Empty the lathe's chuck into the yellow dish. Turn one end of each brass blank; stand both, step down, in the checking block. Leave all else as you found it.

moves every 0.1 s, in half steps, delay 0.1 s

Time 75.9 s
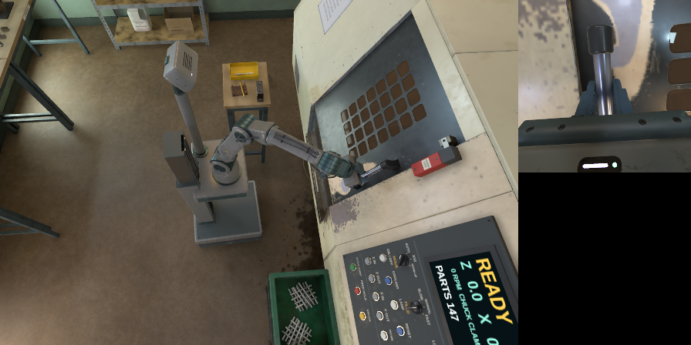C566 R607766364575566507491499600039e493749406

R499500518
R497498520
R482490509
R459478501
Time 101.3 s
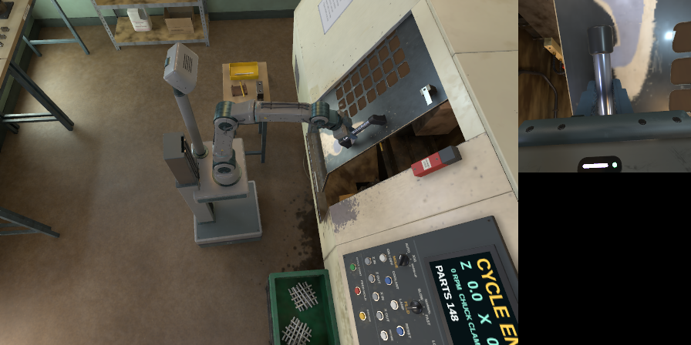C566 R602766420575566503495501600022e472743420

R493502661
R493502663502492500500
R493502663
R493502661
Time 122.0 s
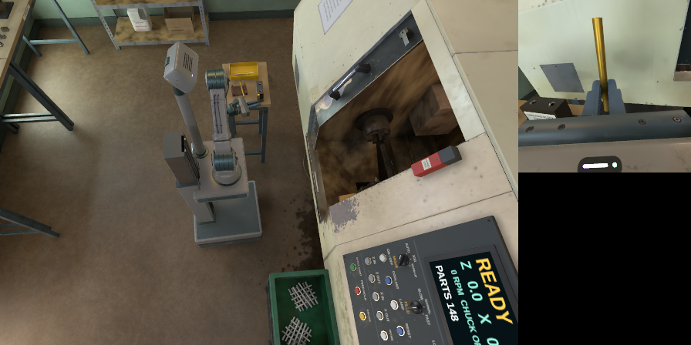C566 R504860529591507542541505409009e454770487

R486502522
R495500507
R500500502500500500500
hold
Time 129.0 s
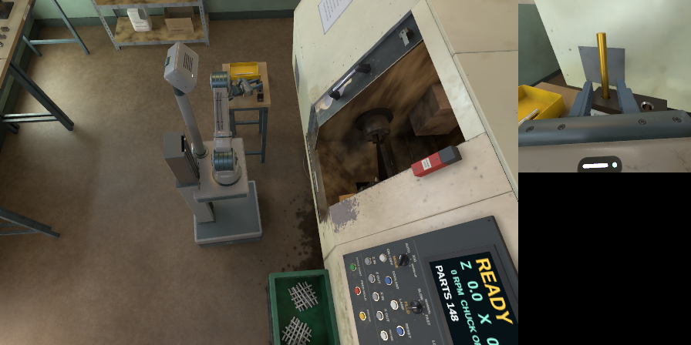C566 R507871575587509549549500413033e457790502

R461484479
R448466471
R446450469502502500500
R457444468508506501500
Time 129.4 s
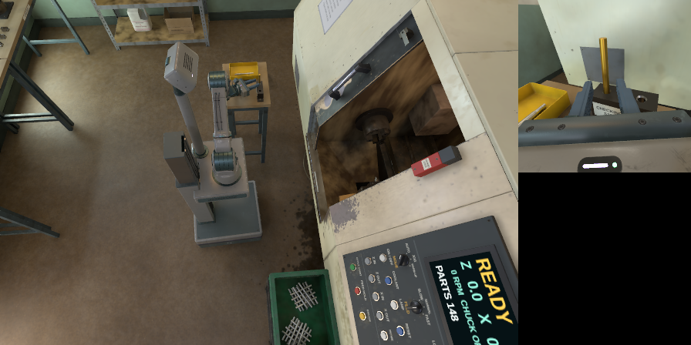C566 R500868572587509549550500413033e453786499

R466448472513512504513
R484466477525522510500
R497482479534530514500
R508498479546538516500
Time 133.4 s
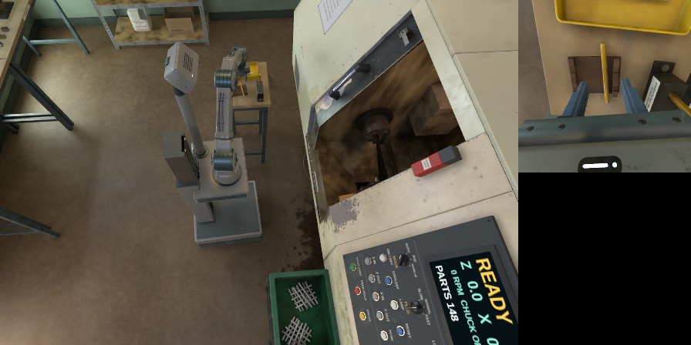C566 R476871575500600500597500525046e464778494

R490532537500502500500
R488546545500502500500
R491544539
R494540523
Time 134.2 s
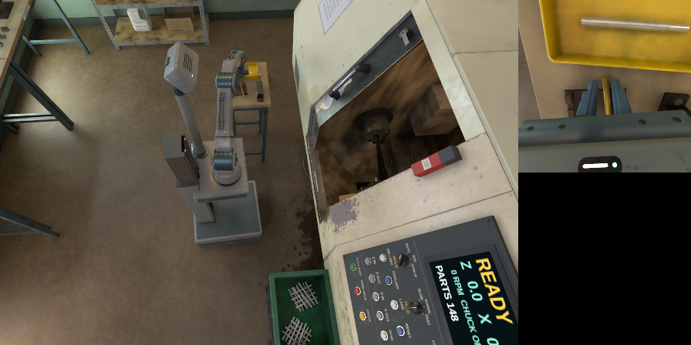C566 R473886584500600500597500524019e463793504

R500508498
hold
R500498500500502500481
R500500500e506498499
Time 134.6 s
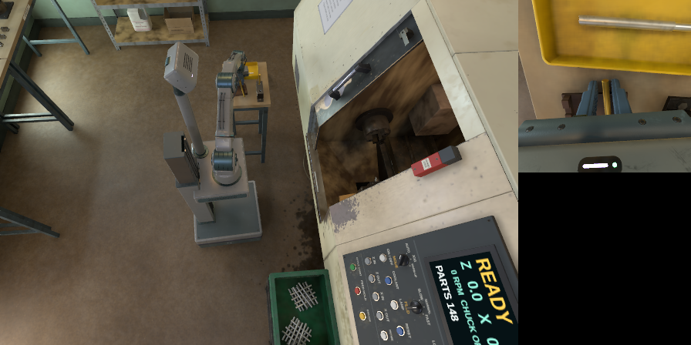C566 R473887584500600500597500524019e463793504

hold
hold
hold
hold
R500474500
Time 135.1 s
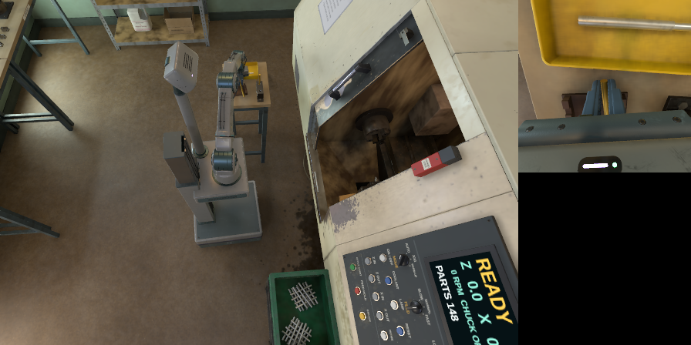C566 R473887584500600500597500523009e464793504

R500448498
R504424490500496500500
R510420477500490500500
R526434454500480502500
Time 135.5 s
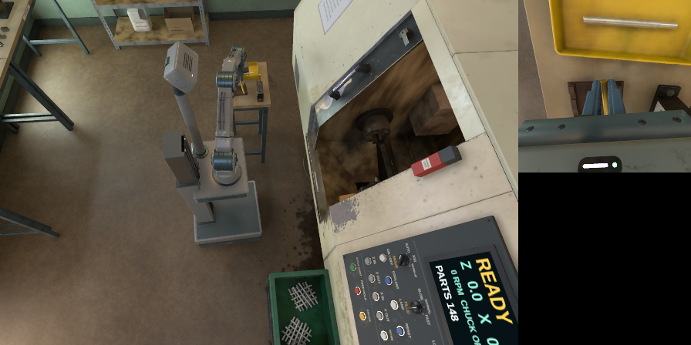C566 R474874582500600500597500526009e464786500

R539454427500468502500
R551474403499458504500
R557482392499450504500
R558486388499446504500
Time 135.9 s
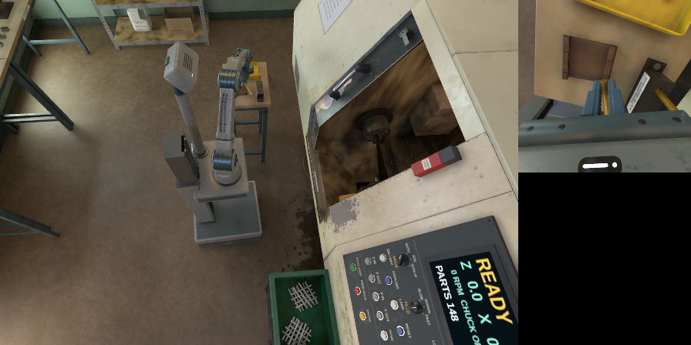C566 R482868567498600501588501548009e469774490

R555486390499444504500
R553488393499444504500
R552488397499442504500
R549488401501442504500
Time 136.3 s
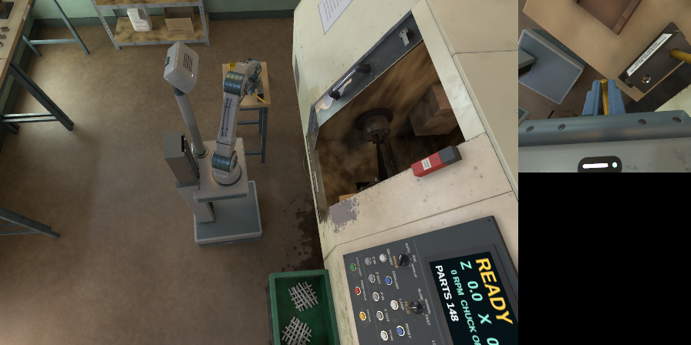C566 R495865542495600501557502582009e479759471

R549488403501444504500
R549488405499444504500
R548488407499444504500
R546488406499442504500
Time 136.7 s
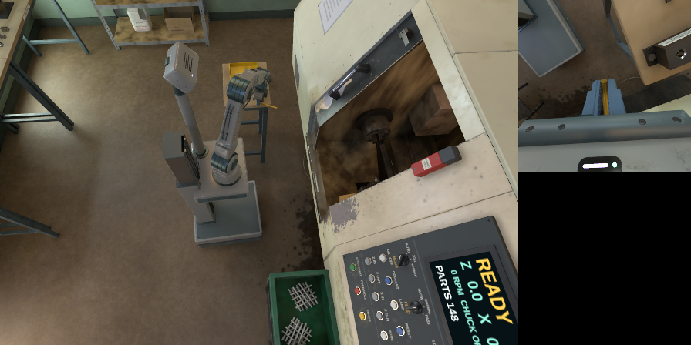C566 R505863523492600499520502598009e483753457

R547488404502442502500
R547488404502442502500
R549488403499444504500
R549488403499444504500
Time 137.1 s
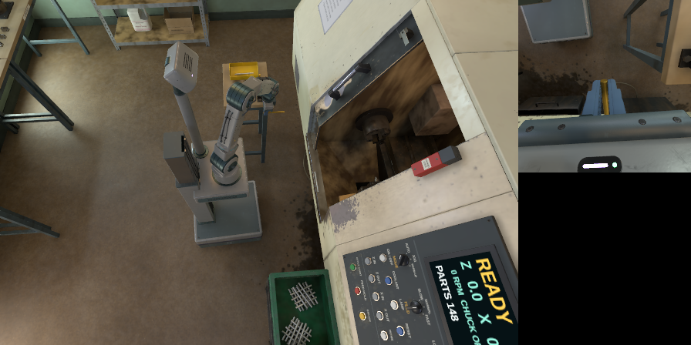C566 R514861506491600498484501599009e484750448

R551488401501442504500
R552488397502442502500
R555488392502442502500
R557488390500444500500
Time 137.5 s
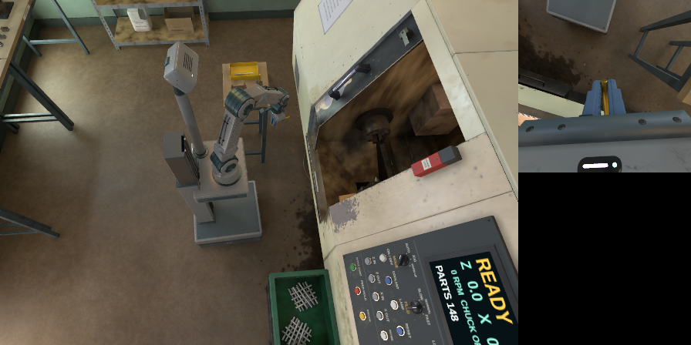C566 R525858485490599495446499584009e484747438

R558488388502446500500
R560488388502448498500
R562490387505450497500
R564490387505454493500
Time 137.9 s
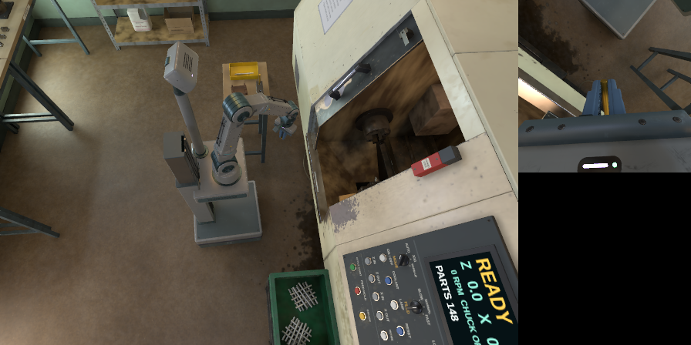C566 R539856459493600494416497554009e482745428

R563492389506456491500
R563494389508458487500
R569494394511460486500
R580492402512464480500
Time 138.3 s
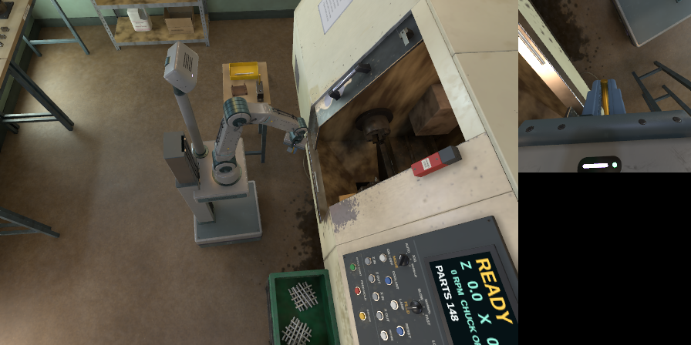C566 R553855436502600500404502527009e482745423

R592490412508468475500
R608486427505474472500
R619482443501478470500
R626480461499484467500
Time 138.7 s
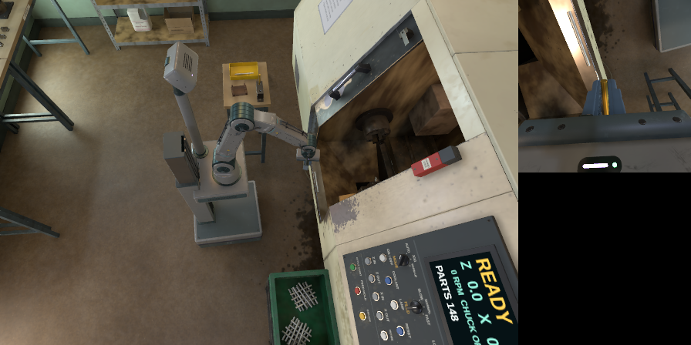C566 R575852421519598507402519508009e490747418

R630478473498488465500
R633476482498490463500
R635474491496492463500
R634474496496496463500
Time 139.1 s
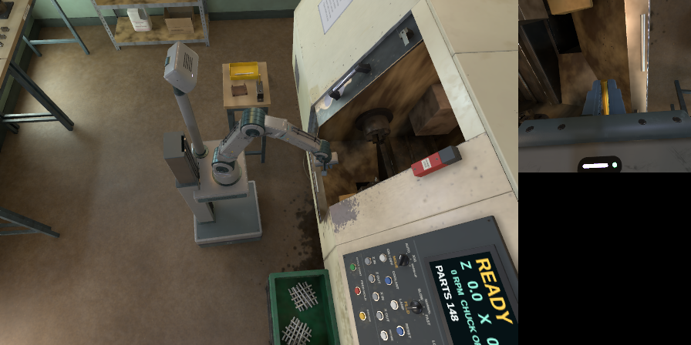C566 R599848416539592508408539501009e498750416

R635472503496498463500
R635472503496498461500
R635472503496496461500
R633472504496496463500
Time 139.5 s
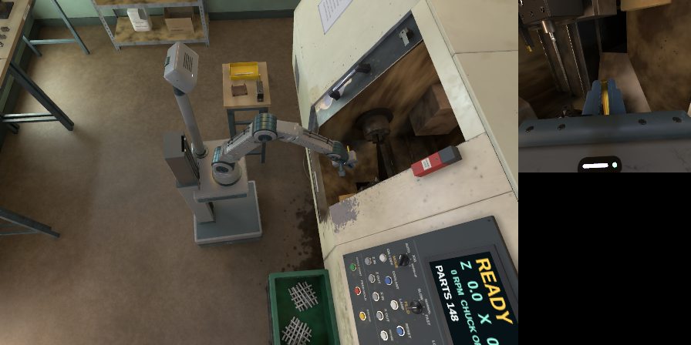C566 R630842415564576506424564498009e513759413

R631474506498496465500
R622488513497498471500
R607504514498498477500
R591520526499498484500
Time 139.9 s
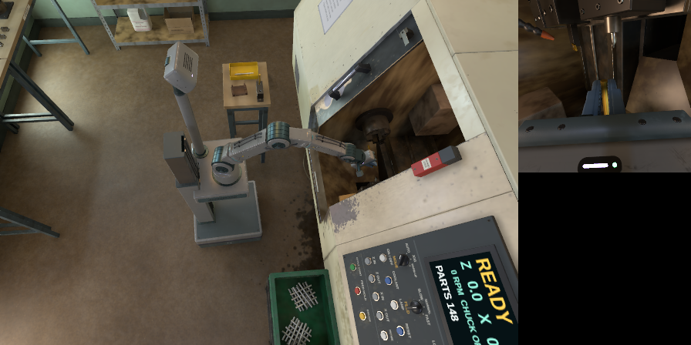C566 R655839416578562506438578495009e528770412

R577530525
R560532526501498496500
R545530524
R524518516
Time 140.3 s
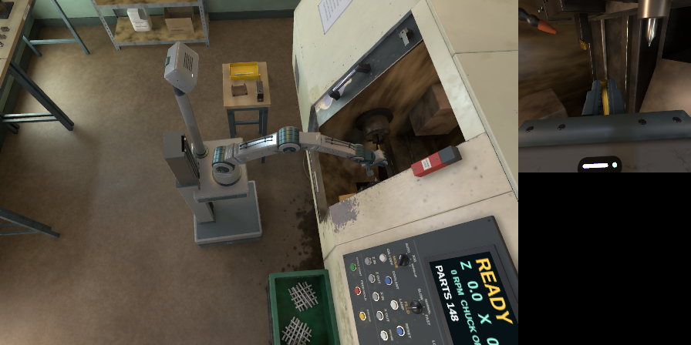C566 R669845420580559506441581495009e538782415

hold
hold
hold
hold
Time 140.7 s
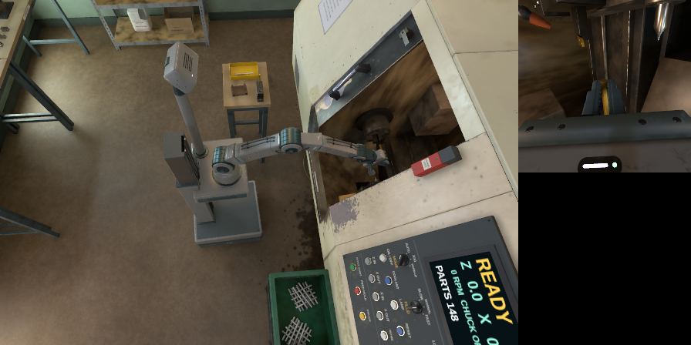C566 R670846420581559506441581495009e539783415

R499498506
R498498510
R498498512
R500498512
R500498512
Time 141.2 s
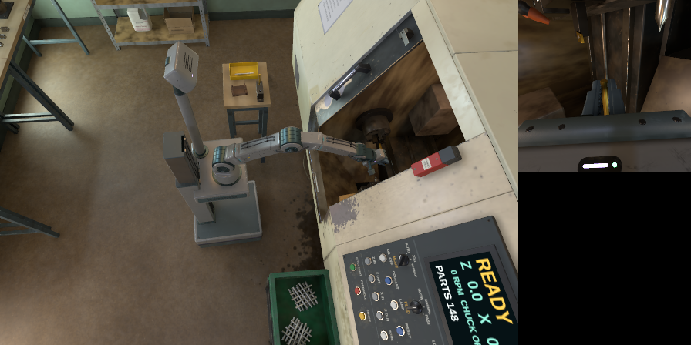C566 R669846422580559507441581495009e539783417

R498500510
R498500510
R498498510
R500498510
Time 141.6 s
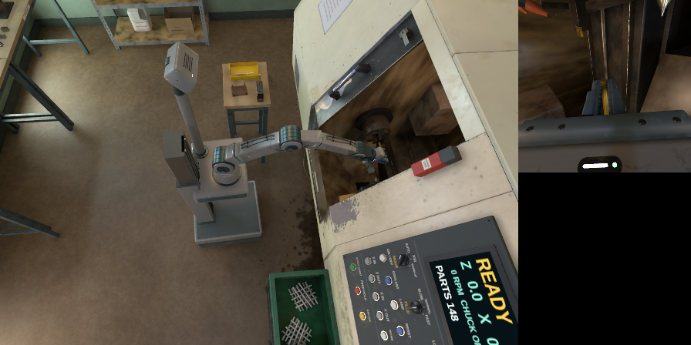C566 R669846424580559507441581495009e539783419

R500498512
R500500500
hold
R500500500
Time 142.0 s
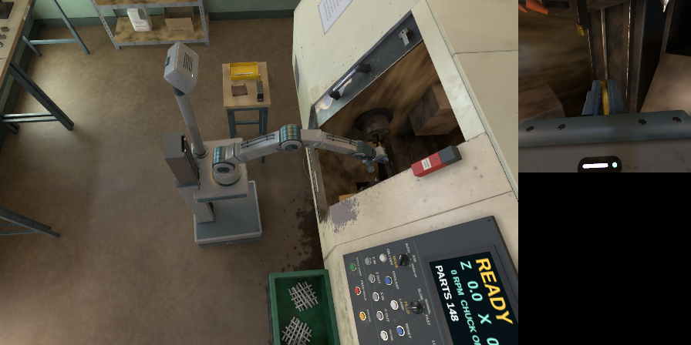C566 R669846424580559506441581495009e539783419

R500500500
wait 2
R500500500
R499500496
R499500492
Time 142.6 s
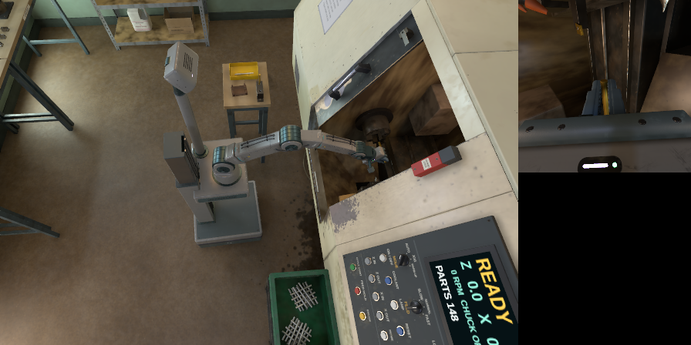C566 R669846425580559507441581495009e539783418

R499498492
R499500496
hold
R498500500
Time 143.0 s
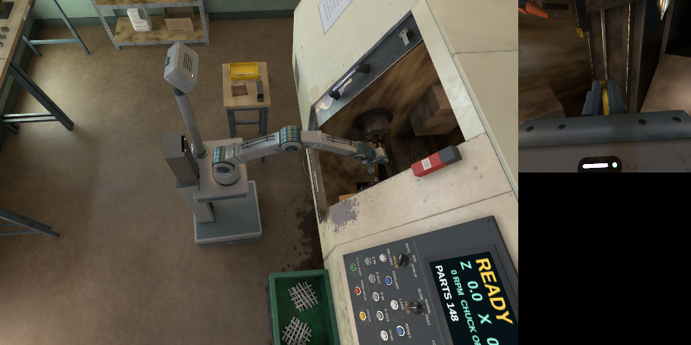C566 R669846424580559507441581495009e539783417

R498500502
R497500506
R499498508
R499498508
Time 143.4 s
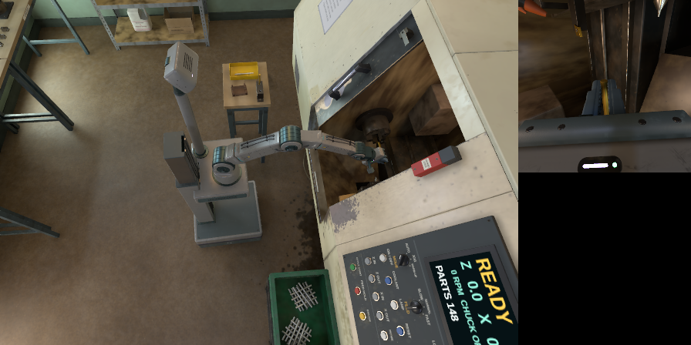C566 R669846424580559507441581495009e539783418

R499498508
R498500510
R500500512
R500500500
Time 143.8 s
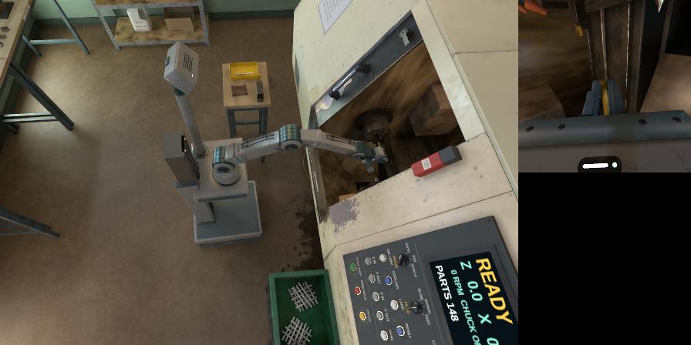C566 R669846424581559506441581495009e538782419

hold
R500500500
R500498500
hold
hold
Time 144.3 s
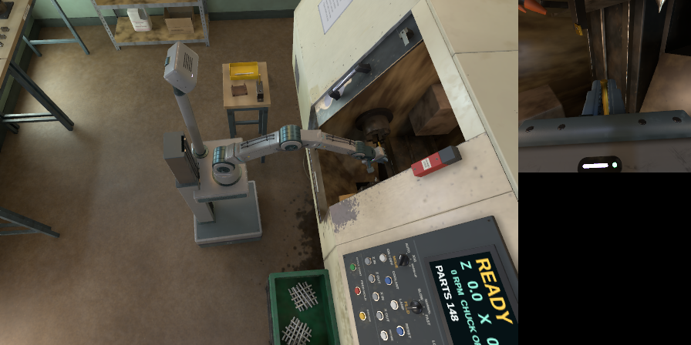C566 R669846424580559506441581495009e539783418

hold
R500500498
R501500494
R501498492
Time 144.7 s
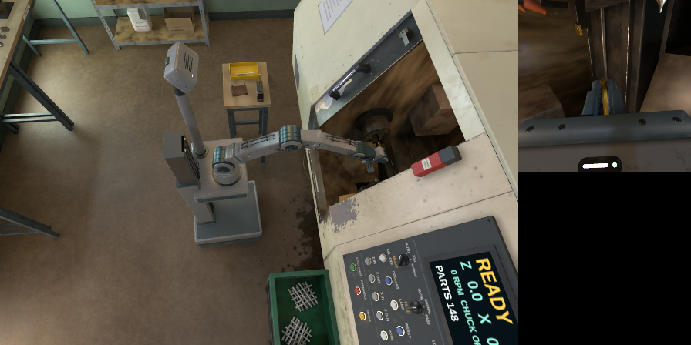C566 R669846424580559507441581495009e539783418

R503498492
R505496497
hold
R502496502
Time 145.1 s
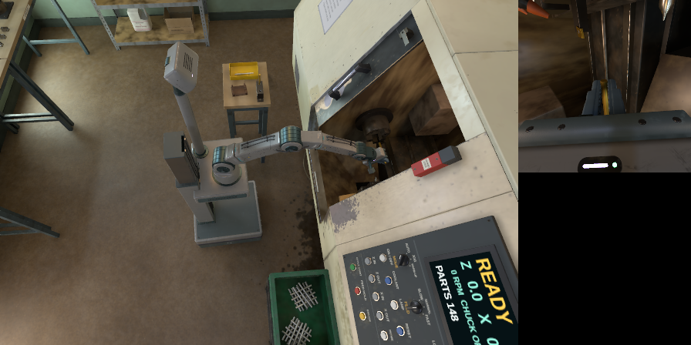C566 R670846423580559507441581495009e539783417

R499498506
R499500508
R499500508
R499498508
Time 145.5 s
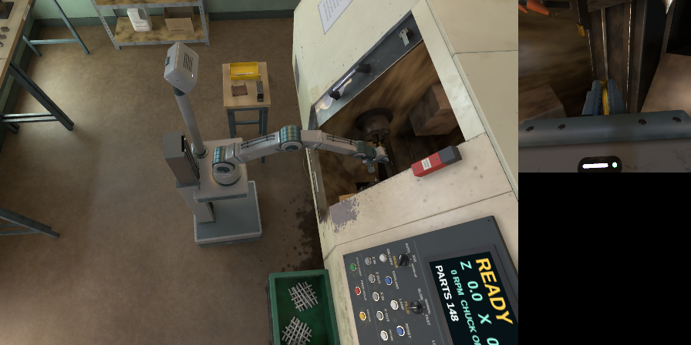C566 R670846425580559506441581495009e539783418

R501498508
R500498514
R500500500
hold
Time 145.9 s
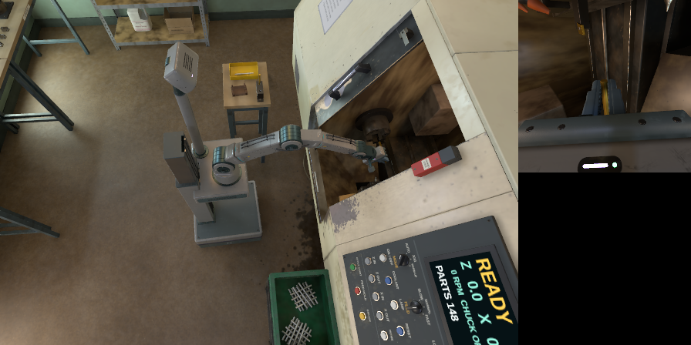C566 R669846425580559506441581495009e539783419

R500500500
R500498500
hold
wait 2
R500500498
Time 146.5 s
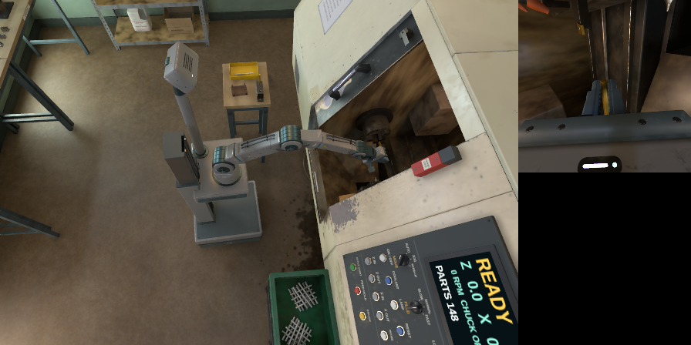C566 R670846425580559506441581495009e539783419

R501500494
R501502492
hold
R501504496
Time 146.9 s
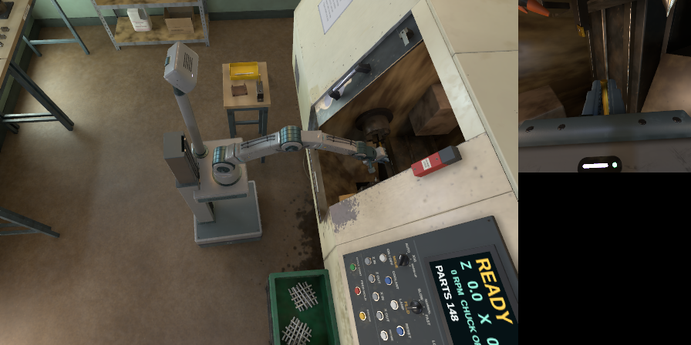C566 R670846424580559507441581495009e539784418

R500504498
R500502500
R499500504
R499498508
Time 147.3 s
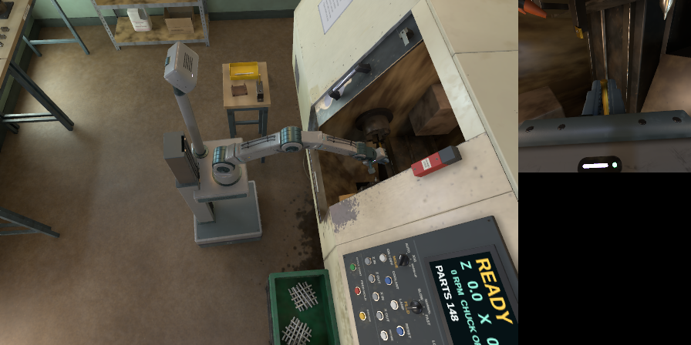C566 R670847424580559507441581495009e539784418

R499498508
R499498508
R499500508
R500500514
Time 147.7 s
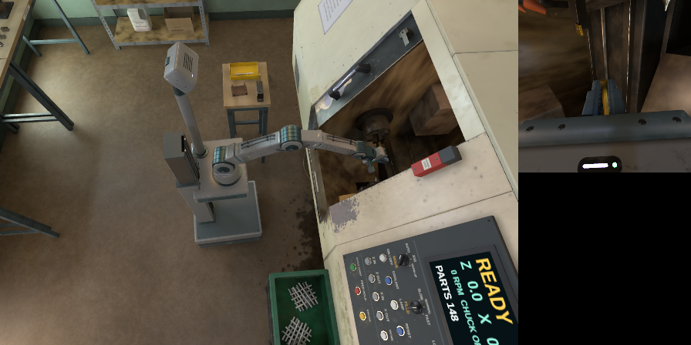C566 R670846425581559506441581495009e539784419

R500500514
R500500500
hold
R500500500
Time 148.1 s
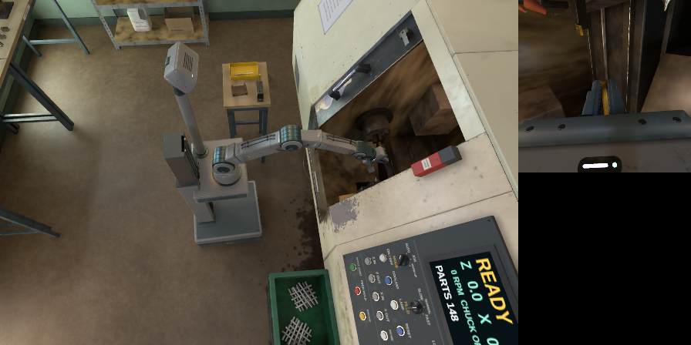C566 R670847425580559506441581495009e539784418

hold
R500500502
hold
R500500500
R501500496
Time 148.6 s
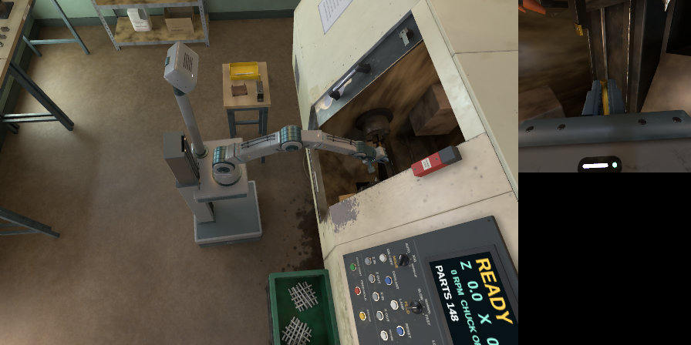C566 R670847425581559506441581495009e539784418

R499498492
R497496491
R495492493
R494492497
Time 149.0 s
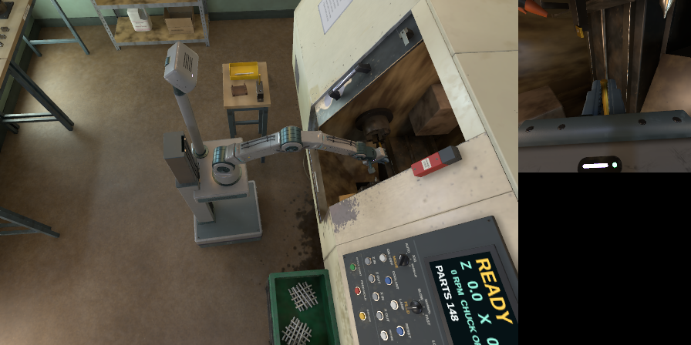C566 R670846424580559507441581495009e539784417

R496492499
R497496504
R499498506
R499500508
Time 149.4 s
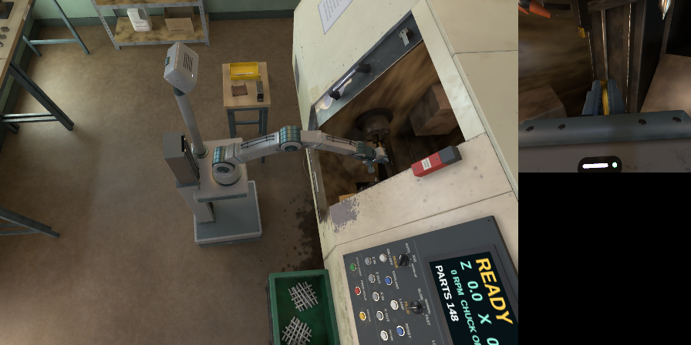C566 R669845424580559507441581495009e538782418

R499498508
R499498508
R500498510
R500500512
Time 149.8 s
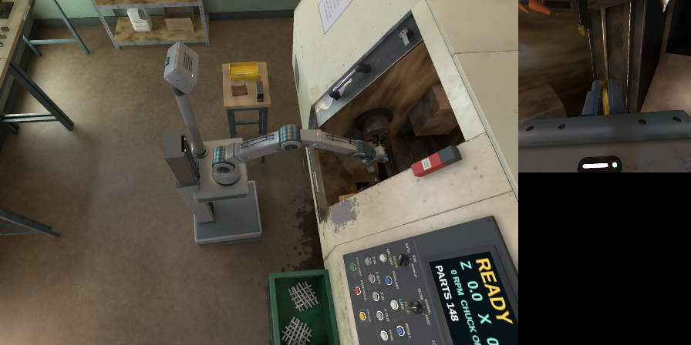C566 R669845424580559506441581495009e538782418

R500500500
hold
hold
hold
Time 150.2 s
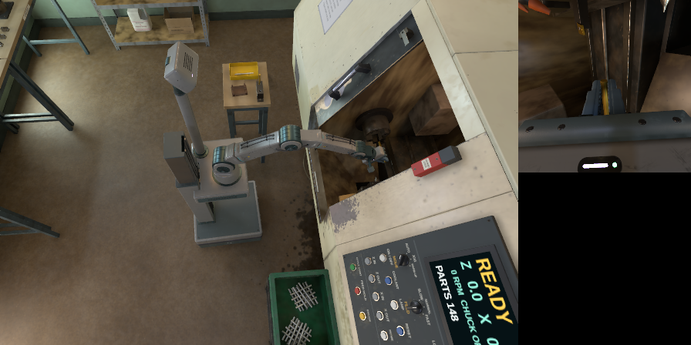C566 R669845424580559506441581495009e538782418

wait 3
R500498498
R501500494
R499500494
R497502491
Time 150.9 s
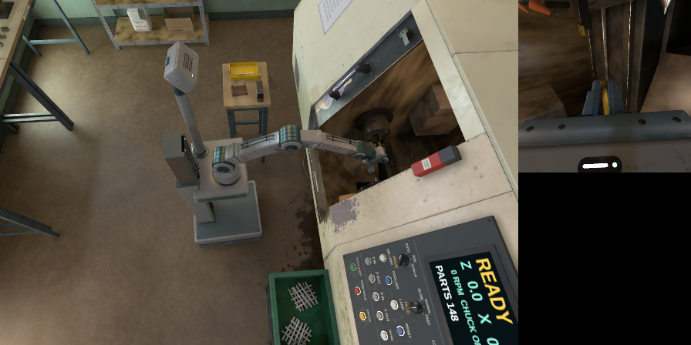C566 R669845424580559507441581495009e538782418

R497502493
R496504497
R496502501
R497500506
